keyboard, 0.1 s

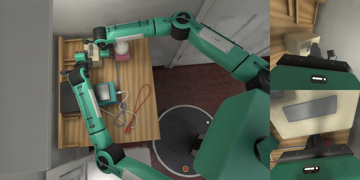R -162 936 418, 0 100 0, -7 0 100, 12. L -265 847 391, -7 56 83, -5 -83 56, 0. Base. Camera 977, 0 98 22, 100 0 0

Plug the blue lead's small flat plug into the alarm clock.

R> a1 w1 x5 L> f3
